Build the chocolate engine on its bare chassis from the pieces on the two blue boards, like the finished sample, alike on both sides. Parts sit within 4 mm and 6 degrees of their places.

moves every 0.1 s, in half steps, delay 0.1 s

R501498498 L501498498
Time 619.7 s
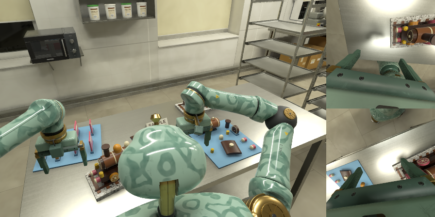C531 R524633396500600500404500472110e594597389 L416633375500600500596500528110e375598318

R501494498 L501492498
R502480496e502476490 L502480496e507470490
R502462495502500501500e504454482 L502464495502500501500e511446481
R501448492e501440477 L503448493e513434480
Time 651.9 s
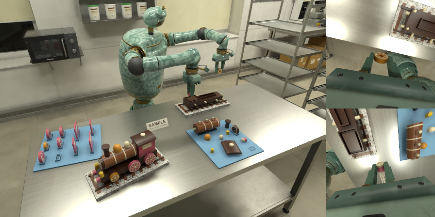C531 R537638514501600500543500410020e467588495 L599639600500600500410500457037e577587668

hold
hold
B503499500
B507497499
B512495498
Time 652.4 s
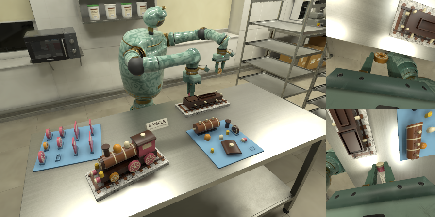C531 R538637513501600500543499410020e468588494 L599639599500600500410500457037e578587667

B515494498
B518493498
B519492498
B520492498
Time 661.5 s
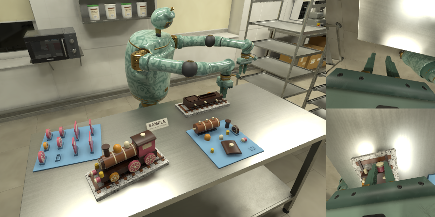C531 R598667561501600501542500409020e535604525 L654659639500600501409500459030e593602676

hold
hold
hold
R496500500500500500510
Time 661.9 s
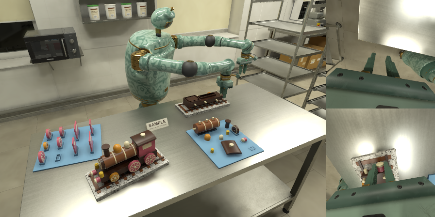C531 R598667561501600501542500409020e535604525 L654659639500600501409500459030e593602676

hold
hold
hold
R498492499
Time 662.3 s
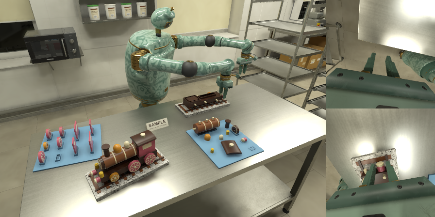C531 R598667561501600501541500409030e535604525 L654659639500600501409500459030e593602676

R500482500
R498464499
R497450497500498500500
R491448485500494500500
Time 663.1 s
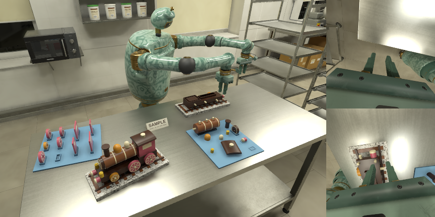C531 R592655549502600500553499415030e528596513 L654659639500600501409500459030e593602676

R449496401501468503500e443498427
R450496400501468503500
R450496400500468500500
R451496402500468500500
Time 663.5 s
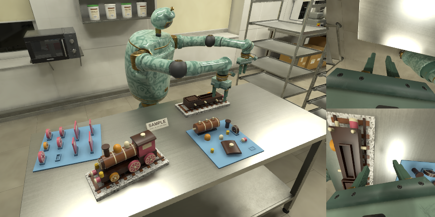C531 R582655528501600501572500430067e515595498 L654659639500600501409500459030e593602676

R448496399499468502500
R449496401499470502500
R450494400500470500500
R451496402500468500500
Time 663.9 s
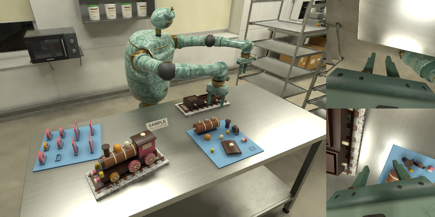C531 R571654506501600501586499449067e500593489 L654659639500600501409500459030e593602676

R449496401499468502500
R453496407499470502500
R460496417499474502500
R467496435498480499500
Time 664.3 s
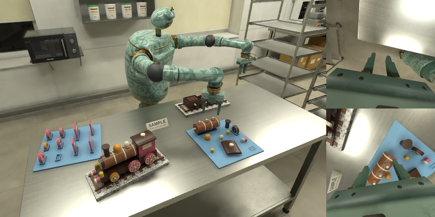C531 R562653486501600501595500469067e489592484 L654658639500600501409500459030e593602676

R477498457498486499500
R487498475500492500500
L500498500
R498498499
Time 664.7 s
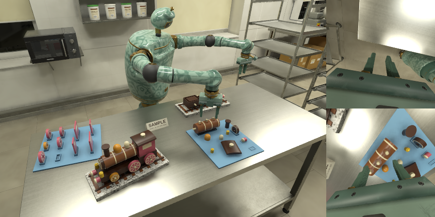C531 R558653480501600501597499476067e486592483 L654658639500600501409500459030e593602676

hold
hold
B500500498
B500501492
B500501484
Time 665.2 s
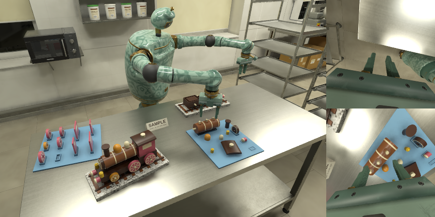C531 R558653480501600501597499475067e484592483 L655658638500600501409500459030e593602675

B500502474
B501503464
B501503456
B501504448
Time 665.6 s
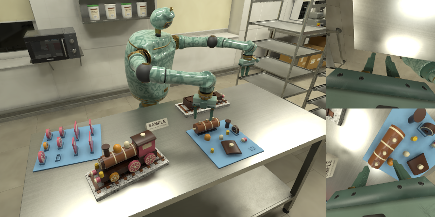C531 R546653473501600501594499467067e471592483 L656658623500600501406500467030e599602663

B501504441
B501505435
B501505430
B501506424
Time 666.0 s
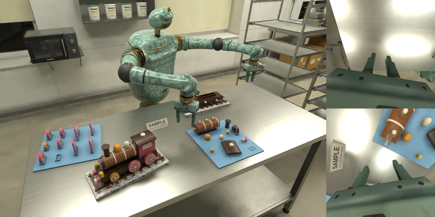C531 R519653463501600501587499450067e446592486 L654658590500600501401500484030e606602639

B501506420
B501506418
B502506419
B502506417
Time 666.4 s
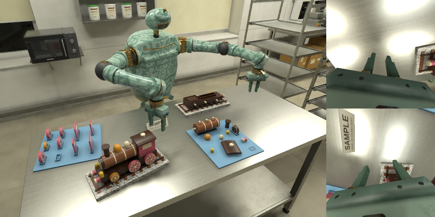C531 R482653458501600500573499431067e416592498 L643658550500600501400500508030e608602608

B501506419
B501506420
B501505425
B501505429
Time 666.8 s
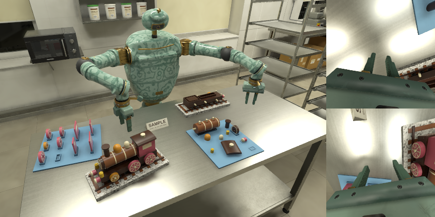C531 R444653461501600500554499416067e390592516 L622658512501600501405500532030e602602577

B501505434
B501505440
B501504447
B501503454
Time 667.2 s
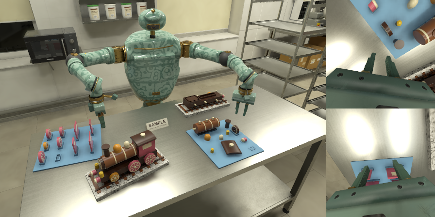C531 R415653471501600500537499407067e373592533 L600658486501600501413500549030e593602556

B501502463
B501502472
B500502481
B500501491
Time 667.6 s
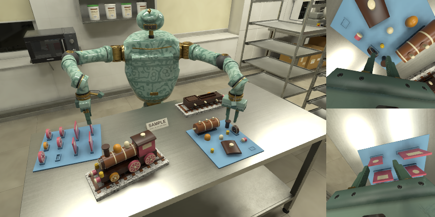C531 R401653478501600500527499404067e366592543 L586658474501600501419501558030e587602545

hold
hold
hold
hold
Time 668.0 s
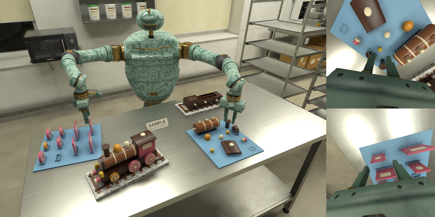C531 R400653478501600500526499404067e366592543 L585658473501600501419500559030e587602545

R491500500 L502510501
R477500499 L504524502
R455502498 L504544502
R436504496 L502556501
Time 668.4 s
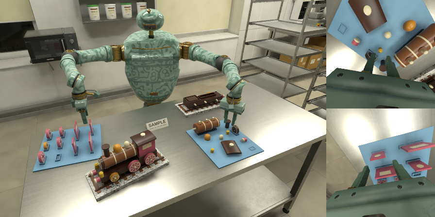C531 R395653478501600500527499404067e365592544 L586664473501600501419500559030e587605545

R417506494 L499550502
R406510491 L501534503
R399514491 L501516503
R399520491
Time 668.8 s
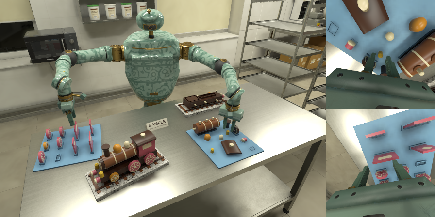C531 R376656476502600500526499404067e362594547 L586672473501600501419500559030e586609545

R415524494
R434528495
R460526496
R483522499
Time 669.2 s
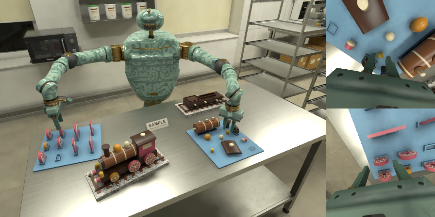C531 R361662474502600500526499404067e362597546 L586672473501600501419501559030e586609545

R496512500
hold
hold
L500500500
hold
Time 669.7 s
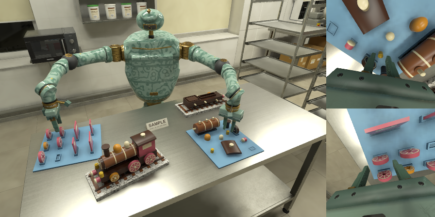C531 R361663474501600499526499404067e362598546 L586672473501600501419501559030e586609545

hold
R500514500500498500500 L499508502500498500500
R500530500 L499516502
R500540500 L500524500
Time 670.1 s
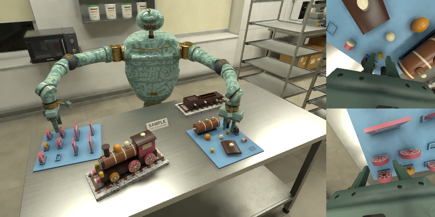C531 R361666474501600500527499404067e363600546 L586674473501600501419500558030e586610545

R500542500 L500528500
R502532501 L500520500
R502520501 L500510500
L499504502
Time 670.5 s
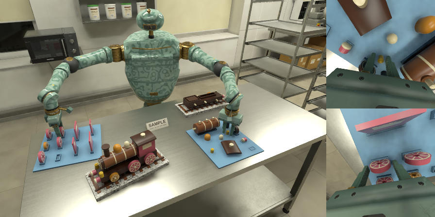C531 R361674474502600500527499404067e363603545 L586678473501600501419500558030e585612544

R499502502500500500481 L499502502500500500481
hold
hold
hold
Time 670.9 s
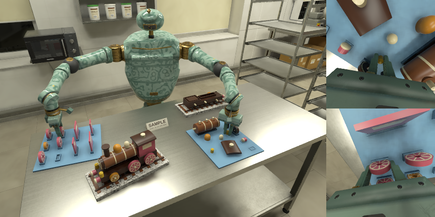C531 R361674474502600500527499404052e363603545 L586679473501600501419500558015e585613544

R500498500 L501496503
R500488500 L501486503
R501472503 L500472500
R503450503 L499448502
R507432505500504500500 L494428508
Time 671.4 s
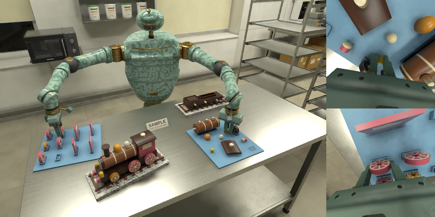C531 R361670474501600500527499404052e363601546 L586675473501600501419500558015e586610545

R529430515500514500500 L482420527500504500500
R553436523500524500500 L465424546500508500500e546456535
R573442532500530500500 L450440565502510501500
R584452537500536500500 L439460580502510501500
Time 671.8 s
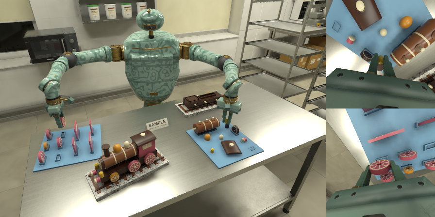C531 R368656477501600499515499401052e359594550 L580658479502600500421502561015e595601552

R597470542501542498500 L432474590502512501500
R604488546501544498500 L429480591501514503500
R604498546501544498500 L436486581503512503500
R607502545501546498500 L445490570504510502500
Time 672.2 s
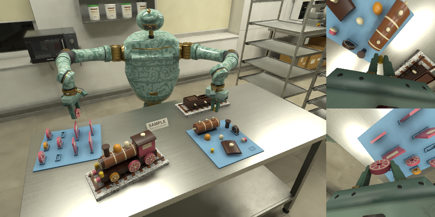C531 R389651486501600499485499401052e358593552 L566653497501600499427502568015e603598561

R605508544503546499500e514500482 L463494549
R606512546503546499500e519498478 L475496533502504501500
R607514545501544498500e524506471 L488498517
R605514544500544500500
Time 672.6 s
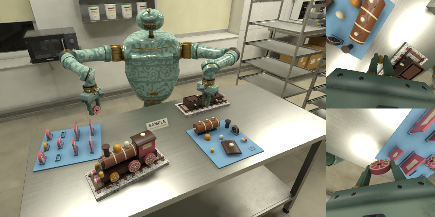C531 R411653496500600499453500412052e361594548 L559652506501600500429500571015e604597562

R605514544500546500500
R605512544501546498500 L500498500
R605514544501544498500
R605514544501544498500
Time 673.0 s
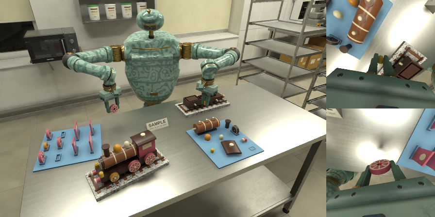C531 R434656505500600500426500432052e371597538 L559651506501600500429500571015e604597562

R605514544500546500500
R601512544498544499500
R592512540498540499500
R579510534501536498500
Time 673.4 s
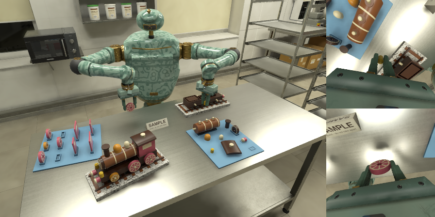C531 R455659514500600499409500459052e386601528 L559652506501600500429500571015e604597562

R556506522501524498500
R536502513501514498500
R516502509500508500500
hold
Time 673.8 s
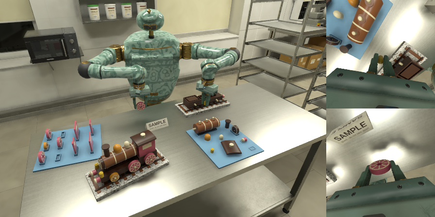C531 R466660519500600500403500474052e394604525 L559652506501600500430500571015e604597562

hold
hold
B498502501
B493507506
B487515512
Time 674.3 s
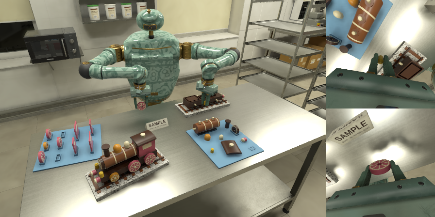C531 R467660519500600500403500475052e396604526 L559652507501600500429500571015e606597564

B480523517
B474529522
B470533526
B468534527
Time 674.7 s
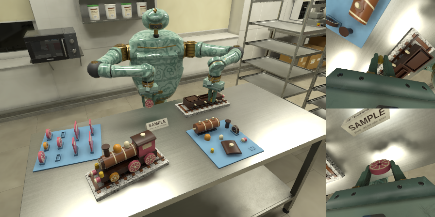C531 R483660529500600500405500469052e413603532 L576652522500600500425500567015e620597584

B467535527
B468534526
B472531524
B477525520
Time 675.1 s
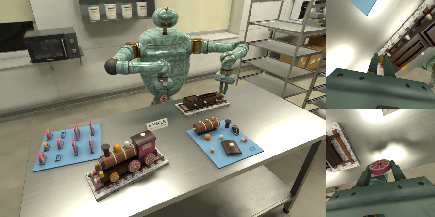C531 R504660545500600500408500462052e433603542 L597651545500600500420500561015e636597609

B484518514
R496500498501500498500 B491510508
hold
hold
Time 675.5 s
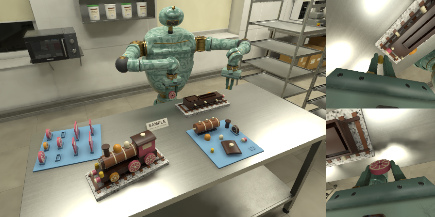C531 R513660552500600500409500458052e440604546 L606652556500600500418500558015e641597619

hold
hold
hold
R509496504 L490500509
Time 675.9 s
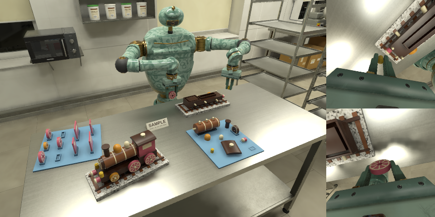C531 R513660552501600500409501459052e440604546 L606652556500600500418500558015e641597619

R521494507 L477504518
R542490514 L461508533
R561488520 L445512546
R577486523 L439516550
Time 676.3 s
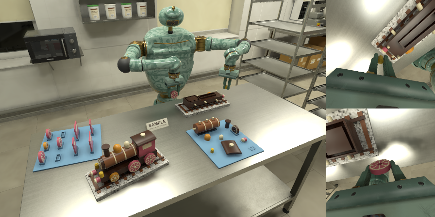C531 R519659554500600500409500459052e449603545 L600653561501600500418501558015e641597620

R584486523 L442522547
R571498522 L460524531
R550514515 L481522514
R525536507 L493514506
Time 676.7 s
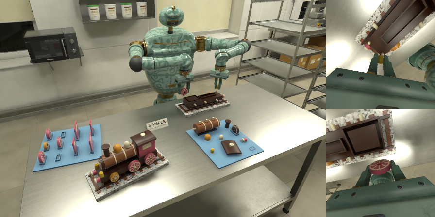C531 R535658558500600500409500458052e464603545 L590658568501600500418500558015e641599619

R509552504
R501546503
R500530500
R500514500
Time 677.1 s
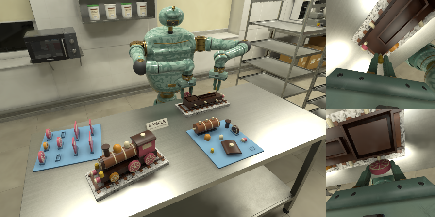C531 R537667559501600500409501458052e466609546 L589659569500600500418500558015e641599619

hold
hold
R499498497 L500502500
R501500494 L499504497500502500500
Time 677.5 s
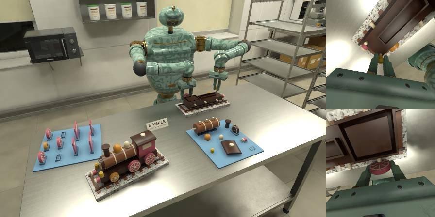C531 R537668559501600500409501459052e466609546 L590659569500600500418500558015e641600619

R503500488 L498510499
R506498487 L500512500
R507498484 L501514503
R506498485 L499514502
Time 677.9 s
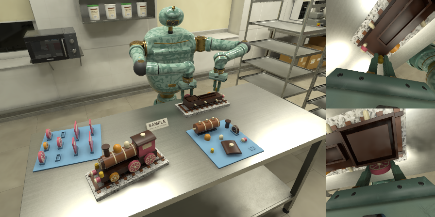C531 R538668556501600500409501459052e466609546 L589662568500600500419500558015e641601619

R505500489 L499512502
R503498493 L500506500
hold
hold
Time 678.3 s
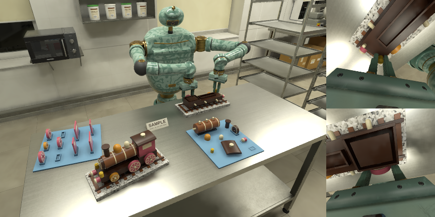C531 R539668554501600500409501459052e467608546 L589663568500600500419500558015e641602618

hold
R499500502500500500511 L499500502498500499510
hold
hold
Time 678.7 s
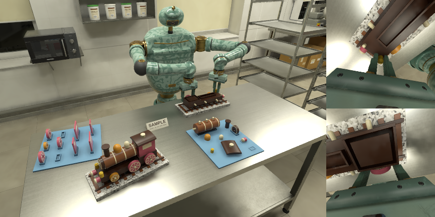C531 R539668554501600500409501458063e467609546 L589663569501600500419501558025e641602619

hold
R500492500 L500494500
R500480500 L500482500
R499462502 L504468502
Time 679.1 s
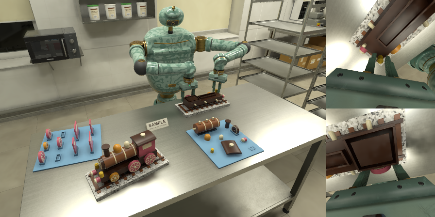C531 R539666554501600500409501459063e467607546 L590662568501600499419501558025e641601619

R497444501 L507456503502500501500
R487442499500496500500 L524460504502498501500
R467456496500488500500 L548474506
R442476492500480500500 L573490508500496500500
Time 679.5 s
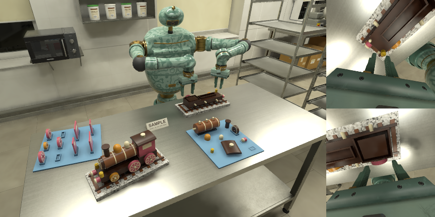C531 R536656553501600500411501455063e463600545 L595655569500600500418500558025e643598623

R417488485500470500500 L590498509500494500500
R399496482501464503500 L602500512500494500509
R392496483501462503500 L604502513500494500500
R388496482500460500500 L607502514501494498500
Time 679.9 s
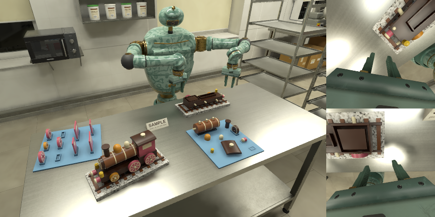C531 R516654550501600500424500435063e443597545 L616655571499600500416499554034e647600637

R388496482500460500500 L605502513499494497500
R386498481502460501500 L606502512499494497500
R389498480501462503500 L606502512501494498500
R389496480499462502500 L606500512501494498500
